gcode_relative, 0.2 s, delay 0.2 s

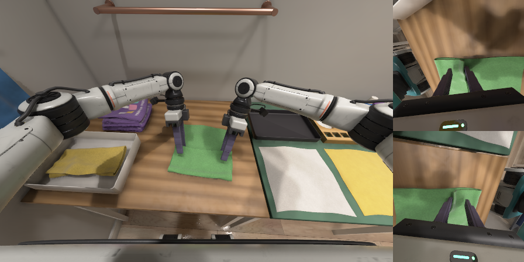R 420 -111 813, -39 19 -90, -90 13 42, 40. L 451 64 813, -44 -7 -90, 90 -13 -42, 40. Base. Head 0 50. Camera 147 0 1280, 64 0 -77, 0 -100 0

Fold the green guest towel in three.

T1 G91 G1 X-0.8 Y-0.7 Z1.4 A-0.4 B-3.6 C0.1 S40.4
T2 G91 G1 X-1.1 Y-0.2 Z0.7 A0.2 B-3.6 C-0.1 S39.8
